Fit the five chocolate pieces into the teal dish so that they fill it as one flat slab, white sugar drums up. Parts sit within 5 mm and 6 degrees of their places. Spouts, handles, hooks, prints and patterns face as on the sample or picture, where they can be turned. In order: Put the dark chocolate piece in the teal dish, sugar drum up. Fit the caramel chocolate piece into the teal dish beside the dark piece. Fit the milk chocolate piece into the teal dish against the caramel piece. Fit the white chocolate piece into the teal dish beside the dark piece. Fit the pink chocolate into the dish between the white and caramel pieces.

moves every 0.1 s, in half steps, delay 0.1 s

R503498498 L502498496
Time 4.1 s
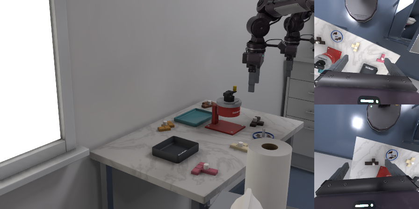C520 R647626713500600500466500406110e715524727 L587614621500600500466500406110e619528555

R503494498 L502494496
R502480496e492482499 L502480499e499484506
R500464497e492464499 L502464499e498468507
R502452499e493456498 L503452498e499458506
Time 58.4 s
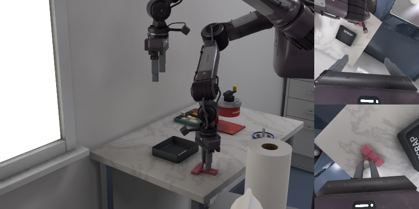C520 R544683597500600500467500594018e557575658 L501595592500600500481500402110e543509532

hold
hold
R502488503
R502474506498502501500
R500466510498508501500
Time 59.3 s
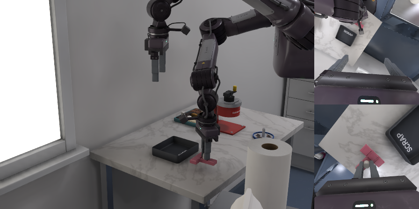C520 R543672602500600500482500598018e556570667 L501595592500600500481500402110e543509532

R496474544500534500500
R495480546500534500500
R495486549500536500500
R495490549500538500500
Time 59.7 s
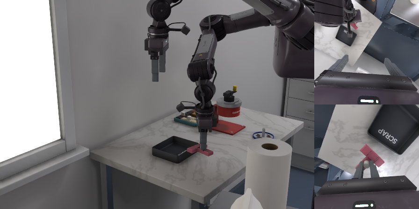C520 R541668613500600500513500599018e557569677 L501595592500600500481500402110e543509532

R495492549500538500500
R496494551502536499500
R495496552502536499500
R493498550500536500500e516496538
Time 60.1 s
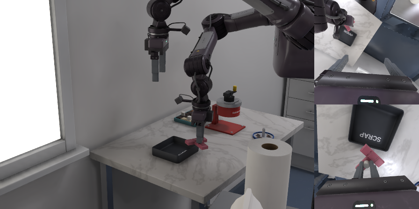C520 R539667623500600500537500593018e561569687 L501595592500600500481500402110e543509532

R495498549500538500500e516492538
R496498551501538502500
R496498551501536502500
R498498550500536500500
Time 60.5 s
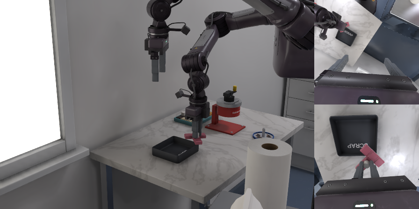C520 R538667634500600500562500578018e565568696 L501595592500600500481500402110e543509532

R498498550500538500500
R498498550500538500500
R499500551500536500500
R501500550500536500500
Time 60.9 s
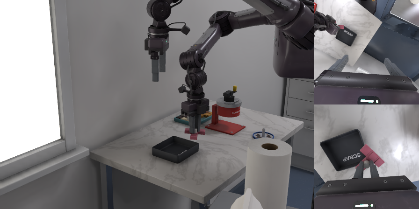C520 R536667646500600500582500557018e571568704 L501595592500600500481500402110e543509532

R501498550500538500500
R502498549500536500500
R502498549500536500500
R502498549501538502500
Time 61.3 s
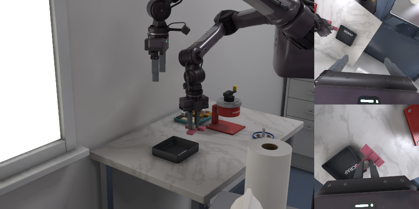C520 R536667657500600500595500532018e577568711 L501595592500600500481500402110e543509532

R502498549501538502500
R505498549500536500500
R505498549500536500500
R505498549500536500500
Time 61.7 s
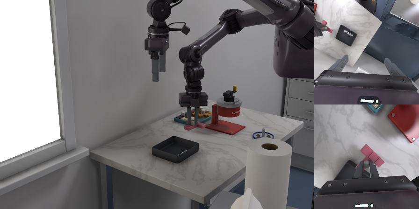C520 R536667668500600500600500503018e584567716 L501595592500600500481500402110e543509532

R505498549500536500500
R508498550500538500500e523492517
R508498550500538500500e521494514
R507498548500536500500e520494513
